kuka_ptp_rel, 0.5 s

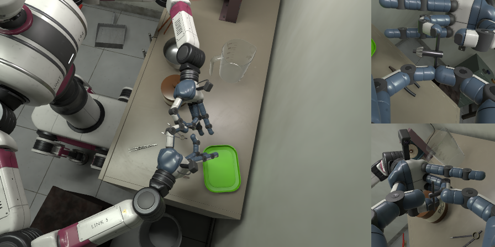R joints 88 58 100 98 158 39 -129, 608 -110 218, 20 97 -17, 74 -26 -62, 16, tips 0 -18 129, 23 103 129, 0 16 130, -23 103 129. L joints 82 34 101 101 -59 -19 84, 589 -92 187, 19 -97 -17, -74 -26 62, 0, tips 0 10 129, 23 -85 142, 0 -4 130, -23 -85 142. Torso joints 169. Camera 651 -337 905, -9 34 -94, 97 26 0

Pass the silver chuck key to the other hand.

R: PTP_REL {A1 -0.04, A2 -1.20, A3 -0.25, A4 -0.23, A5 -0.42, A6 -0.97, A7 0.23}
R: GRIP(15.9)
L: PTP_REL {A1 -0.06, A2 -0.05, A3 0.07, A4 -0.11, A5 0.06, A6 -0.08, A7 -0.09}
L: GRIP(0.1)
L: SET_thumb({thumb_x 0.0, thumb_y -2.1, thumb_z -1.7})
L: SET_middle({middle_x 0.0, middle_y -1.1, middle_z 1.1})
